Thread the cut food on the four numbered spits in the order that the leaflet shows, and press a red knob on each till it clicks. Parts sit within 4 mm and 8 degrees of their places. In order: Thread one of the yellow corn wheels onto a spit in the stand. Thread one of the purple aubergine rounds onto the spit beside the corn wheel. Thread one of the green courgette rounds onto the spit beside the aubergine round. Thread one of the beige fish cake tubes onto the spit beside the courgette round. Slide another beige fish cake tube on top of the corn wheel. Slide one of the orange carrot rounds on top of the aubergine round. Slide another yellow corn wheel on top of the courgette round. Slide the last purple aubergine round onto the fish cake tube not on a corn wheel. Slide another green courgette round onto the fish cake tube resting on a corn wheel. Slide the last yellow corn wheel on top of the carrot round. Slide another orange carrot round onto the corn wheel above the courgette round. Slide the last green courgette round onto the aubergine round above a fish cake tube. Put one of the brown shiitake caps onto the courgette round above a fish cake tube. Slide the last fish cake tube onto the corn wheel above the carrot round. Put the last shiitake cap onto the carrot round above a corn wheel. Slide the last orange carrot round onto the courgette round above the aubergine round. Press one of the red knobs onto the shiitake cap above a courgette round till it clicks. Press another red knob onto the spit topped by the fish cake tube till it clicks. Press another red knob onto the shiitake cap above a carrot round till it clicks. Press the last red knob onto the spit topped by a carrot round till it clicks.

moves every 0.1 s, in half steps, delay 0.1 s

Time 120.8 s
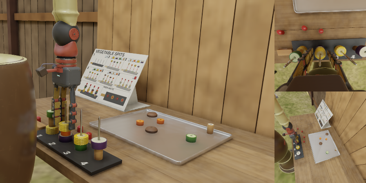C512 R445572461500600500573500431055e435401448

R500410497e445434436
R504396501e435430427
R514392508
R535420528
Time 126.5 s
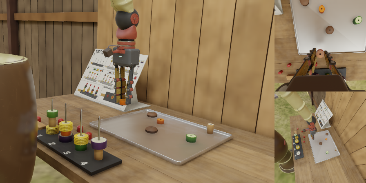C512 R489557489501600501572500431029e446400449

R441462411
R441464411
R440468409496498502500
R440474409
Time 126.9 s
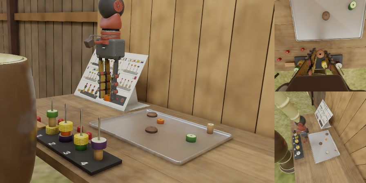C512 R477550470501600501572500431029e437389437

R441482411
R446488415499500501500
R456494433
R469498454
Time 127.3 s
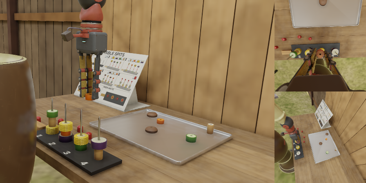C512 R465546452501600501573500431029e427382426

R487498476
hold
hold
R499498499
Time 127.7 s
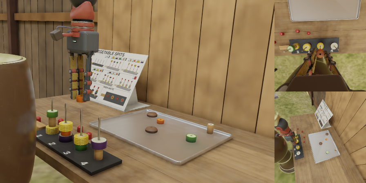C512 R461546446500600500573500431029e425381423

hold
hold
R497496497
R497498497
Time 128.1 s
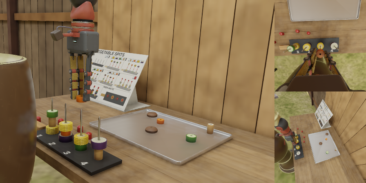C512 R461546446500600500573500431029e425381423

hold
hold
R500496497
hold
R498504496
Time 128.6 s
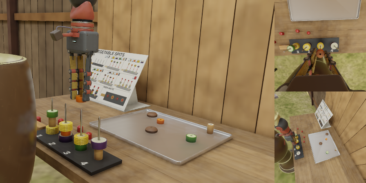C512 R461546446500600500573500431029e425381423

R500518497
R500528497
R500528497
R500528497
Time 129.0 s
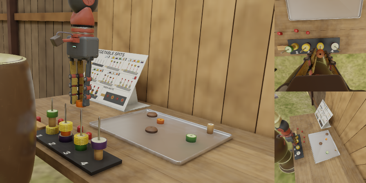C512 R461551446500600500573500431029e429385425

R499528499
R497536497
R499548499
R500556497
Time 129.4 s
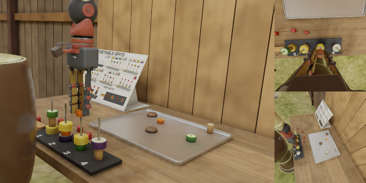C512 R461558446500600500573500431029e434388428

R500558497
R497550497
R497538497
R499522499
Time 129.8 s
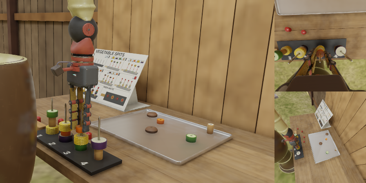C512 R461571446500600500573500431029e444400434

hold
hold
hold
hold
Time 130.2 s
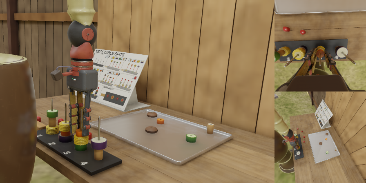C512 R461572446500600500573500431029e444401435

hold
R500498500
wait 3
R500498497500500500523
hold
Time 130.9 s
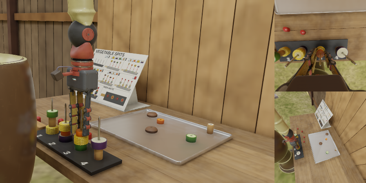C512 R461572446500600500573500431029e444401435

hold
hold
hold
hold
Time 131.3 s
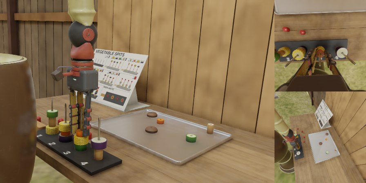C512 R461573446500600500573500431037e445401435

hold
hold
R499484499
R499464499
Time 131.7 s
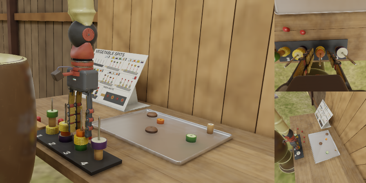C512 R461572446500600500573500431052e444400435

R499436499
R499410499
R509396503
R526398508
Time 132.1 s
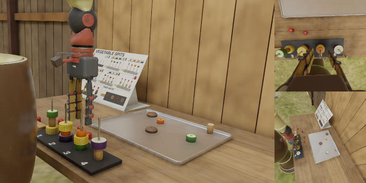C512 R461560446501600500573500431052e436391430

R551428519
R583472529
R603508537
R608524537
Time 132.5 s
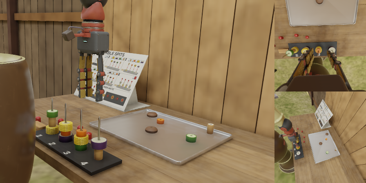C512 R474546451500600500573500431052e436385427

R605526534
R600524532
R598524533
R600526535
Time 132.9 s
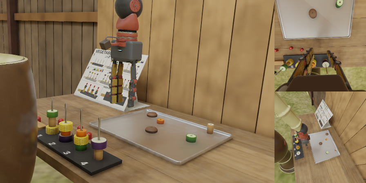C512 R496552459499600499573500431052e451395434

R601528536
R603526537501502499500
R601526536
R601526536
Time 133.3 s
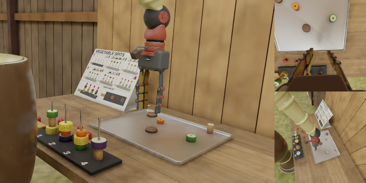C512 R518559467499600499572501431052e465407439

R600526535
R600526537
R596530536
R590534533
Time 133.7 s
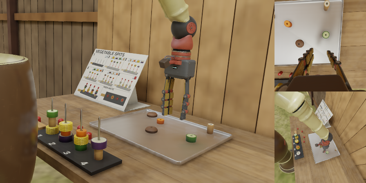C512 R538564474498600500572501431052e474418442

R568538524
R536538512
R509528503
R497510500
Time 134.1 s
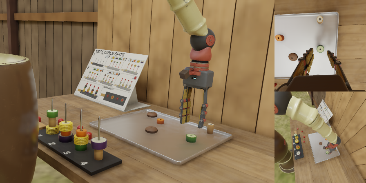C512 R553574480498600499572501431052e484433446

R497498500
hold
hold
hold
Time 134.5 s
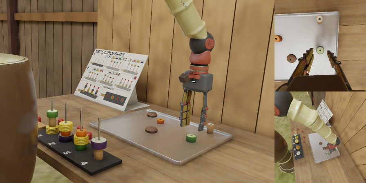C512 R553575480500600500572500431052e484434446

R497496500
R496494502
hold
hold
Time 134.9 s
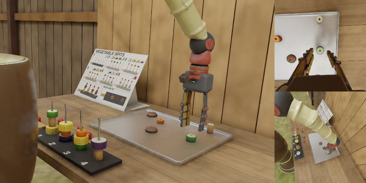C512 R553575480500600500572500431052e484433446

hold
R496510499
R496524499
R496536499
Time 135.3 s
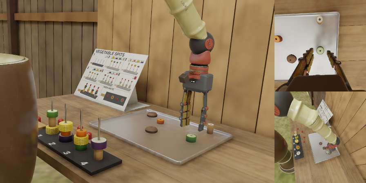C512 R552577480500600500572500431052e484435446

R497536500501498499500
R496532499
R496522499
R496510499
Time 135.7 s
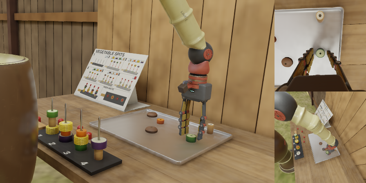C512 R552585480500600500573501431052e486441447

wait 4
R497496500500500500476
hold
hold
hold
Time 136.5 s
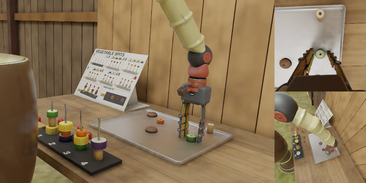C512 R552586480500600500573500431052e486441447

hold
hold
hold
hold
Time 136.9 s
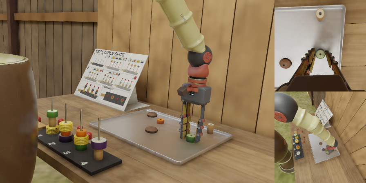C512 R552586480500600500573500431036e486441447

hold
hold
R499486499499500499490
R499466499
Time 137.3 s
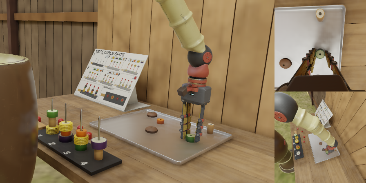C512 R552586480500600500573500431036e486441447

R494440497
R486418495
R467416482
R443430465
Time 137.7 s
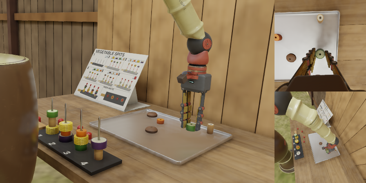C512 R550571478501600500573499431035e481427445

R422450451
R417460448
R414464448
R412466447
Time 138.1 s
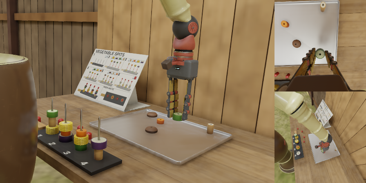C512 R535563469501600500573499431035e473415440

R412466447
R412466447
R412464447
R412466447
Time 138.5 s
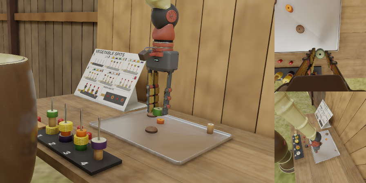C512 R517556457501600500573499431035e462402433

R412466447
R412466447e443460470
R414468445499502501500e441464469
R411474445e441468469
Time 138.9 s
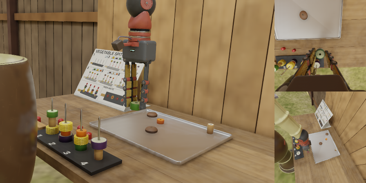C512 R499549446501600500573499431035e449392426

R414480445
R417488448
R431492456
R448496467
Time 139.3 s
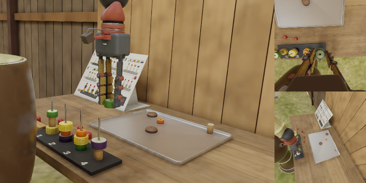C512 R482546435501600500572499431035e436385418

R471498481
R488498492
hold
hold
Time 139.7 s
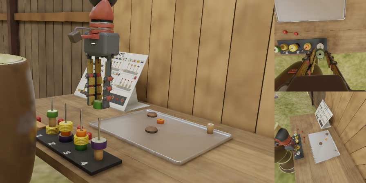C512 R477546431500600500572499431035e432383416

hold
hold
R497498497
R497498497
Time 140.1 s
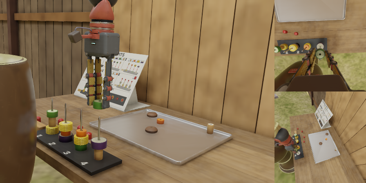C512 R477546431500600500572499431035e432383416

hold
hold
R498512496
R498526496
R497532497
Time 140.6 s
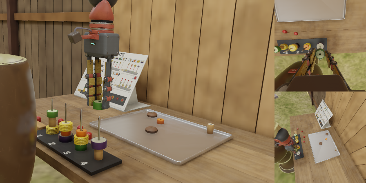C512 R476548431500600500572500431035e435385417

R499530499
R499534499
R499540499
R497552497
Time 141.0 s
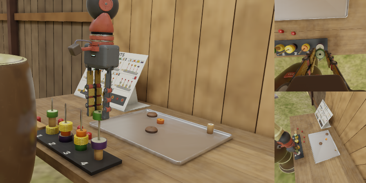C512 R477555431500600500572500431035e440389418

R499558499
R496552499
R499536499
R499516499
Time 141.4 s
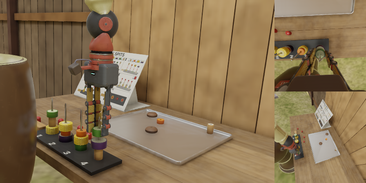C512 R477567431500600500572500431035e449397421

hold
R496498499
hold
hold
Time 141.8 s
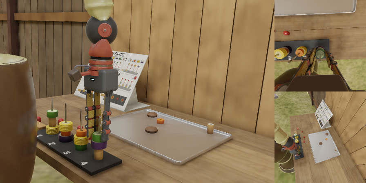C512 R477569430501600500572499431035e450399422

hold
R499496499500500500527
hold
hold
hold
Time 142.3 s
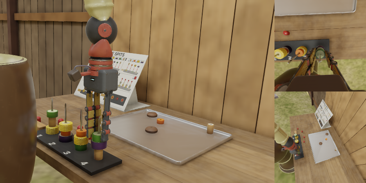C512 R477569430500600500572500431036e450399422

hold
hold
hold
hold
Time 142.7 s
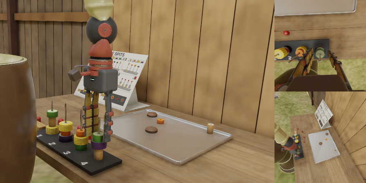C512 R477569430500600500572500431062e450399422

R497486500
R497468500
R499442499
R501416499
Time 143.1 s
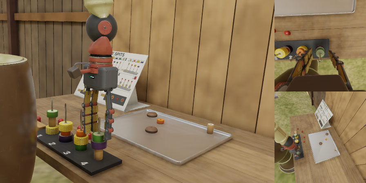C512 R476565431500600500572499431063e446394420

R504406507
R515412525
R529442550
R546480574
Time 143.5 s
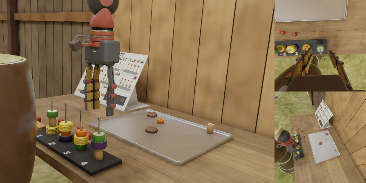C512 R478549432501600500572499431062e436385418

R556512586
R556526586
R553530584
R550530581503500500500
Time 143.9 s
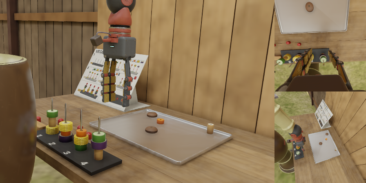C512 R490550452500600499572499431063e445391430

R550530581
R550532584
R551534585
R553534584
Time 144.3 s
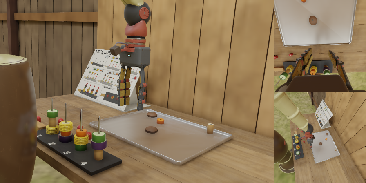C512 R501557470499600499572500431063e454401441

R553534584
R553532584
R548534580
R545540571
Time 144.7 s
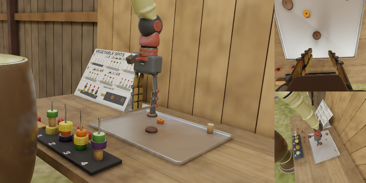C512 R511564486499600499572500431063e460410450

R532544553
R518540528
R504528507
hold
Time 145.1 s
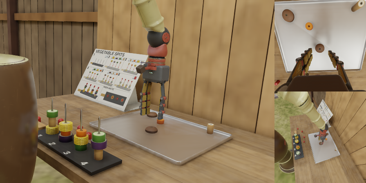C512 R518573498499600499572500431063e466422458

hold
R499498499
hold
R500506500
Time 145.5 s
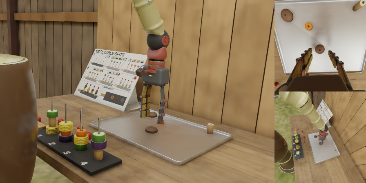C512 R518575498500600500572500431062e466423458

R499516501
R497530500500498500500
R497538500
R499538499
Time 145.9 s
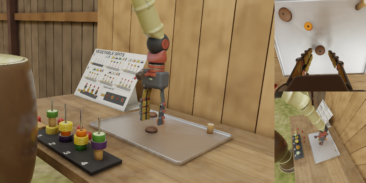C512 R518579498500600500573500431063e467426459

R499530499
R497518497
hold
hold
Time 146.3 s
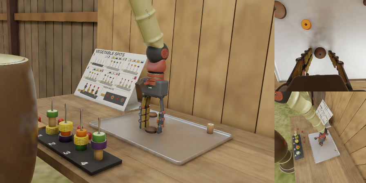C512 R518586498500600500573500432063e469431460

hold
hold
R500498500500500500477
hold
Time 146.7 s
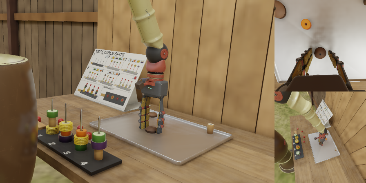C512 R518586498500600500573500432062e469432460

R499496499
hold
hold
hold
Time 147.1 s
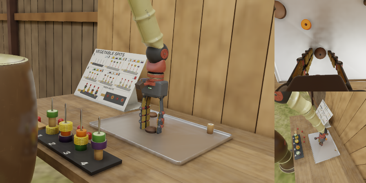C512 R518586498500600500573500432051e469431460

hold
hold
hold
hold
R499486499503500500490
